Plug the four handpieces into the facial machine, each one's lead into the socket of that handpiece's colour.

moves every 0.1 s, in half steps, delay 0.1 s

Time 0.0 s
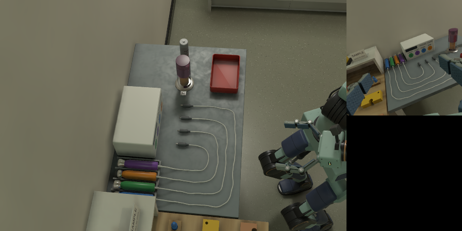C560 R565827406408529528530503595138e647765460

hold
Re489498501
Re474494502
Re466492504
Re465494502
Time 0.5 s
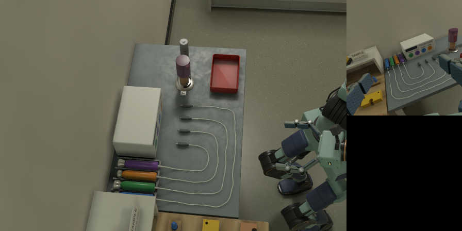C560 R565827406408529528530503595138e643764461

Re467494501
Re469494500
Re470496498
Re472498498
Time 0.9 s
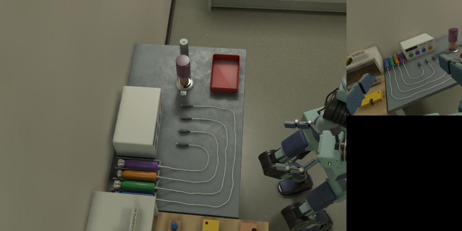C560 R565827406408529528530503595138e636763461

Re474498498
R496502497500500500460
R480508492502500499460
R459514490504498495460
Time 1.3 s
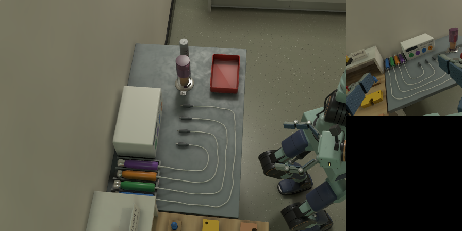C560 R563828405408529528530502596126e632762460

R500500500500500500460
R523492506497502504460
R515494503498500501460
R496502497500500500460
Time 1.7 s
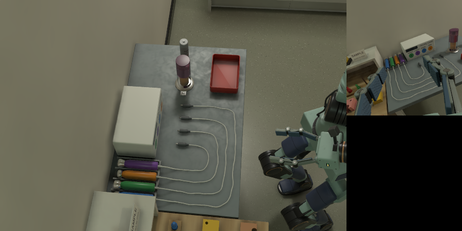C560 R563828405408529528530502595070e633762460

R497502499500500500472
hold
hold
R496510500502500495500
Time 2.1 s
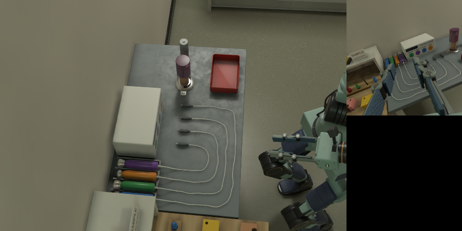C560 R563828405408529528530502595042e632762460

R486526498503500489500
R500500500500500500500
hold
hold
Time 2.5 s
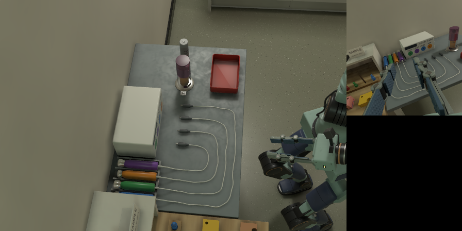C560 R563829405409530528530501596042e632762460

hold
hold
hold
R498500501
R496504506496504500500
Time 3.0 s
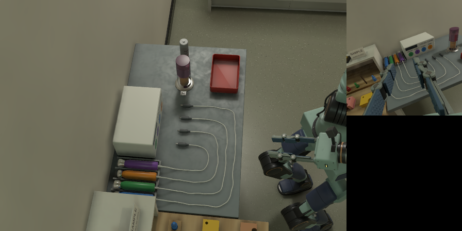C560 R562829405409530528530501596042e632762460

R494508514488510499500
R490514521483518497500
R484518531474528498500
R500500500500500500500
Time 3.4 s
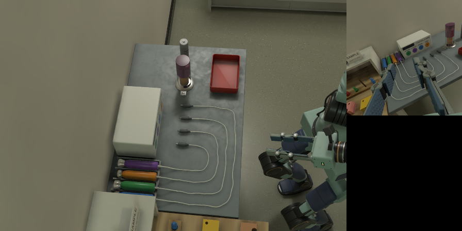C560 R561831408412535534539510591042e632762459

hold
hold
hold
hold
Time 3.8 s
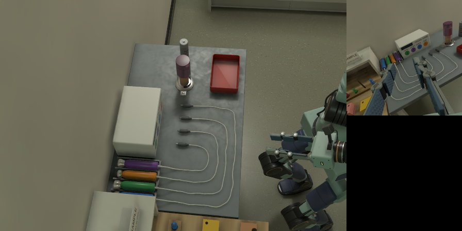C560 R561831408411534532537508593042e632762459

hold
hold
R497500499
R493500499499500498500
R486500498
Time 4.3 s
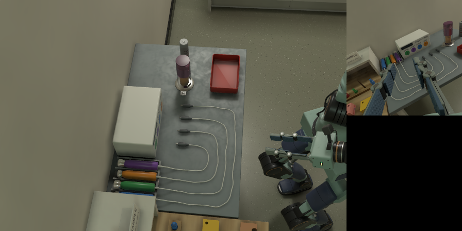C560 R561831408412534532537508593042e633762459

R481498498496498497500e493500508
R479498498495498498500e490500512
R475500499495498498500e490502512
R469500500495498496500e490502512
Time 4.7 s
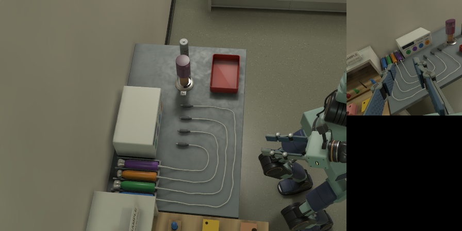C560 R556831407412536531536510593042e631762461

R462500501495496496500e488502515
R460500500494496496500e486502516
R456502502493496495500e486502516
R451502505493496495500e485502519
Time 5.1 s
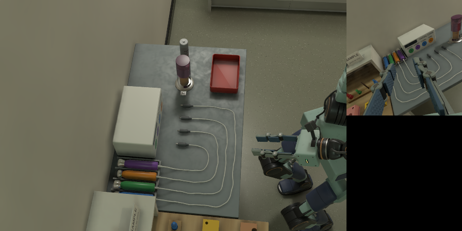C560 R548831407413541527535513593042e628762464

R447502507493496495500e480504519
R444506509493496495500e477506521
R441510512495494494500e475506522
R440514515495494494500e475506522
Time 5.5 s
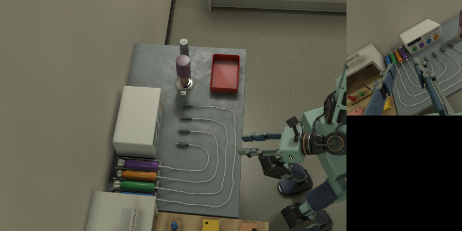C560 R536832409414546523533516593042e623763468

R438516518495494494500e472506524
R438522520496494493500e469506523
R440526524495494491500e468508521
R439532526495494491500e468510521
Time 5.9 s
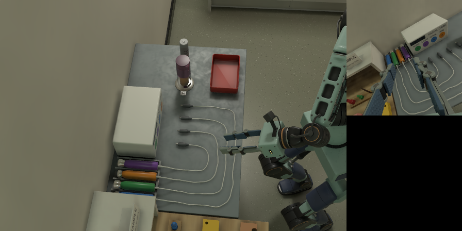C560 R522836413416552517530517594042e617765472

R439538529498492492500e465510520
R442542532500492491500e464512518
R448548534500494491500e463512516
R450552534502494490500e463512515
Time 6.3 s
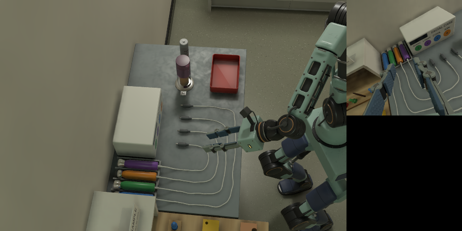C560 R509845419420558513527516595042e609767475

R455554534502492490500e464512514
R460556536503492489500e466512513
R465558536504492491500
R469560536504492491500
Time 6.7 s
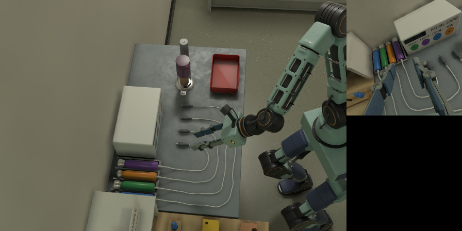C560 R499857427424564510523512597042e601769477

R475558535504494491500e471512506
R480556535504494491500e474510502
R483554533504494491500e476508501
R487550531504494491500e478508500
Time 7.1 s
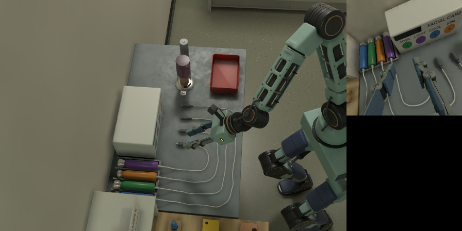C560 R494870434428569508518507598042e595772478

R492548529504494491500e479508499
R495542525505494493500e483506497
R497536524505496493500e485506497
R497528520504496494500e487504497
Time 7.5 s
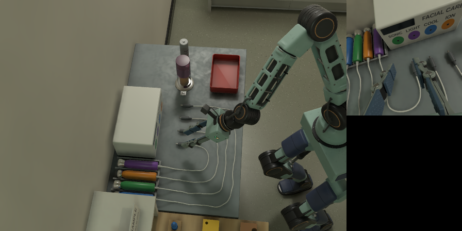C560 R492881440432573508514503599042e591773478

R499522516503498496500e490504498
R499518512504498498500e493504499
R499512507e495502498
R499504503
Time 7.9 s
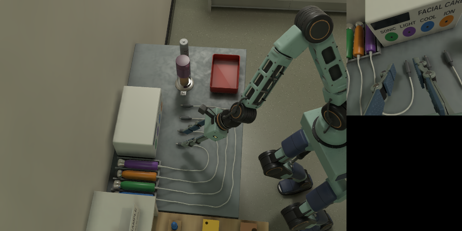C560 R491885443433574508512500599042e589774478

hold
R501500502499500498500
hold
R500500500500500500486
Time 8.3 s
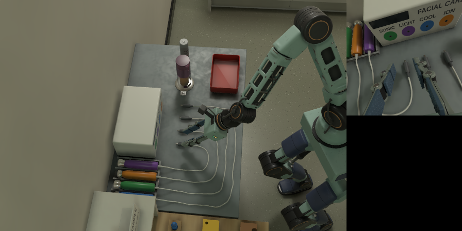C560 R491885444434575508512500599042e589774478

R497512499
R493530499
R489542501
R489546501
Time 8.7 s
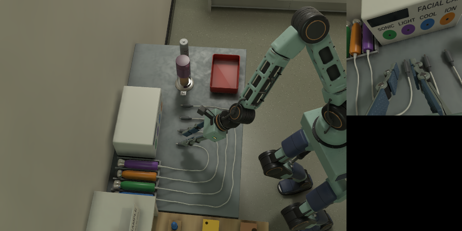C560 R490890444434575508512500599028e583778481

R492540502
R496532500
R497520499
hold
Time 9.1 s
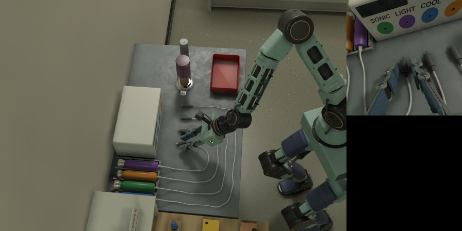C560 R489898444434574508512500599028e577785485

hold
R500500500500500500472
hold
hold
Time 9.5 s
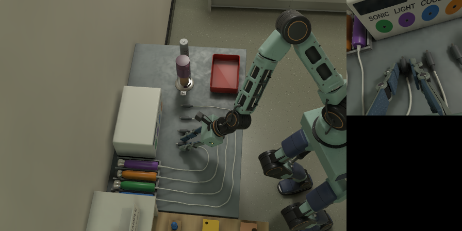C560 R488898444434574508512500599020e577785485

hold
hold
hold
R500496500
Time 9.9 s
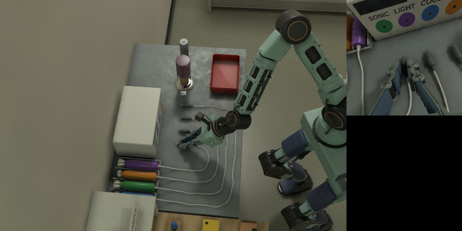C560 R488898444434574508512500599013e577785485

R496480502
R491464505e525472478
R476456519
R458460533
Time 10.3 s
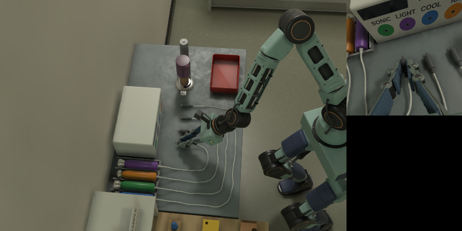C560 R487893444434574508512500599013e581780482

R448478540
R449496537
R458502528
R470502515
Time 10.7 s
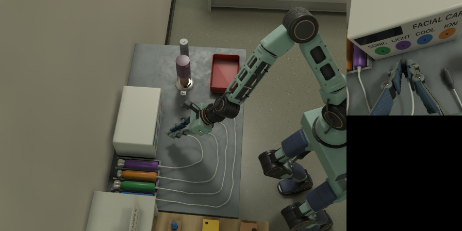C560 R476889452434575508512500599013e580782484

R485500506
hold
hold
hold
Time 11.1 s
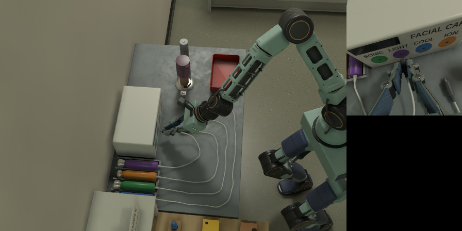C560 R474889454434574508512500599013e579783485

R498500501
R495500498
R492500497
R491498500
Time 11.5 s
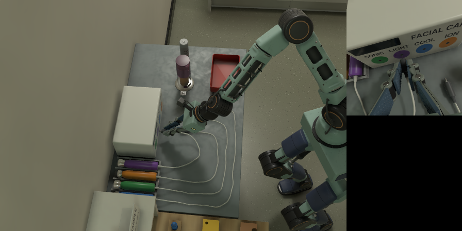C560 R473889453434574508512500599013e578784485

R489498501
R489498501
R487498502501500502500
R485498501
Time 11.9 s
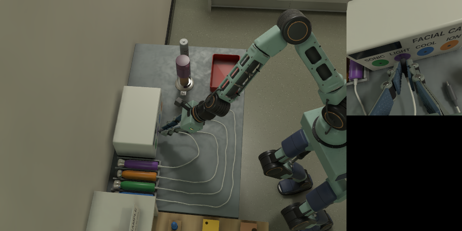C560 R471889454434575508512500599013e577784485

R483498502
R481496503
R479496502500500504500
R481496503
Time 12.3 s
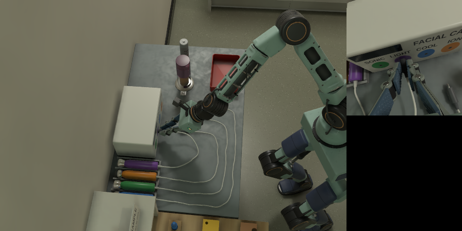C560 R470889454434575508513500599013e576785485

hold
R486496503
R489498501
R496498500501500502500
R500500500
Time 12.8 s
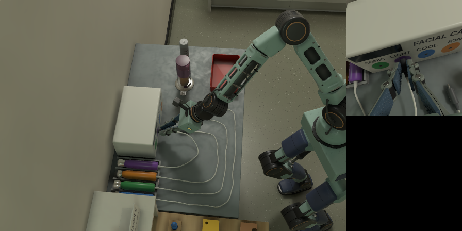C560 R470889454434575508513500599013e576785485

R502500499500498500500
hold
R502500499
hold
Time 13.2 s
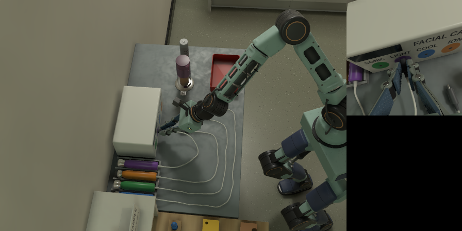C560 R470889454434575508512500599013e576785485

hold
R502500499500500500528
hold
hold
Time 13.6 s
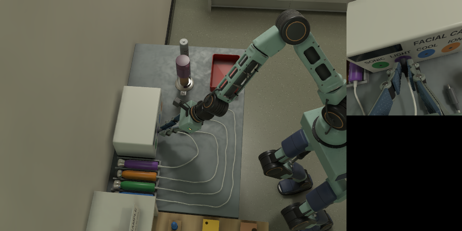C560 R470889454434574508512500599026e577785485

hold
hold
hold
R506494499
R518482500e522478486
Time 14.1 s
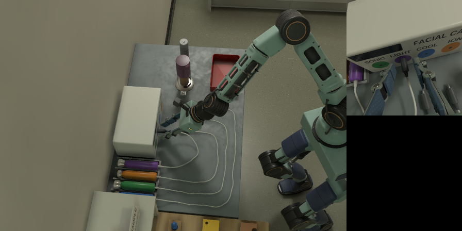C560 R470889454434574508512500599041e577784485

R533472508
R549472525
R560480543
R564496555
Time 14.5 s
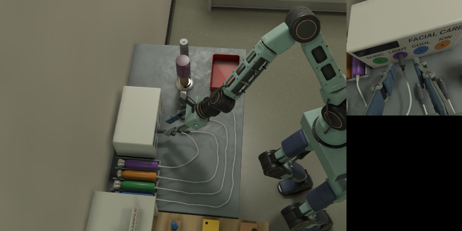C560 R478884457433574508512500599041e589777483

R562510560501498497500
R558516556
R551518546e538492512
R538518530e524498512
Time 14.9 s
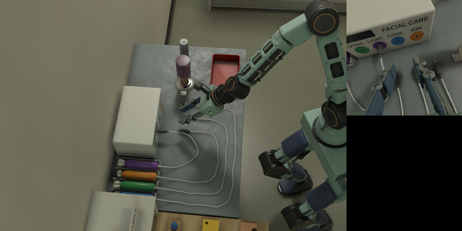C560 R491885469434575507511500599041e600773486

R524514517e514502513
R510508506
R501502502
hold
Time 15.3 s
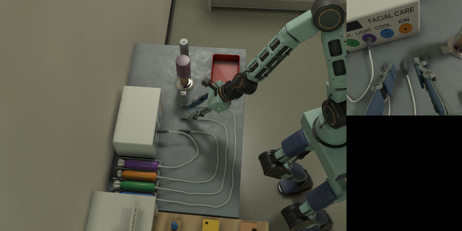C560 R495888473434575508511500599041e601774488

hold
R493514499500500500487
R484530499500502500500
R482538500
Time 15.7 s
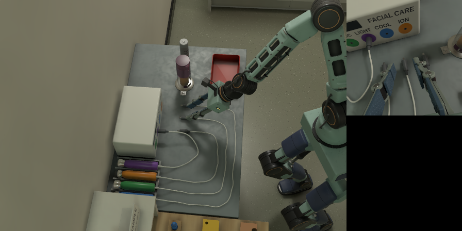C560 R494889472434575508511500599039e598777492

R486538498500502500500
R491530500
R494522501
R498510501
